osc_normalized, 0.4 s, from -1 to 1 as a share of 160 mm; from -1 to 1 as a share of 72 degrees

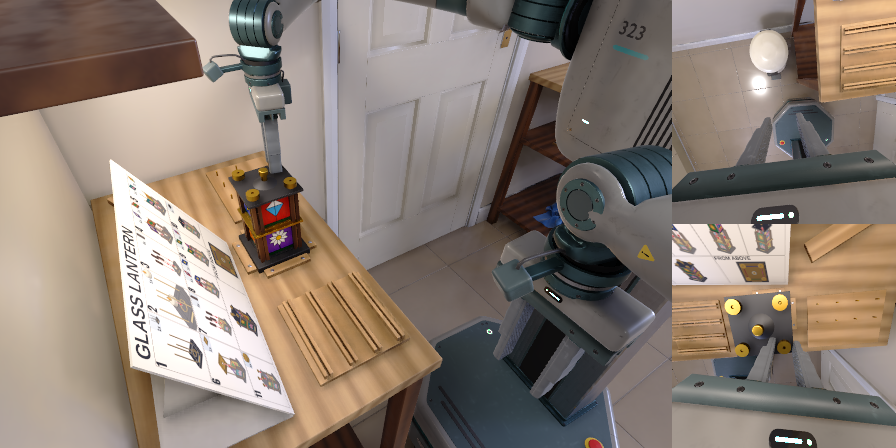R 525 -412 191, 0 0 -100, -17 -99 0, 32. L 407 140 178, 0 0 -100, 6 -100 0, 46. Base. Camera 719 265 630, -33 -67 -66, -90 45 -1

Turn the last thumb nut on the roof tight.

[0.000, 0.003, 0.000, -0.002, -0.002, 0.660, 0.50, 0.000, 0.000, 0.000, 0.000, 0.000, 0.000, 0.29, 0.000, 0.000, 0.000]
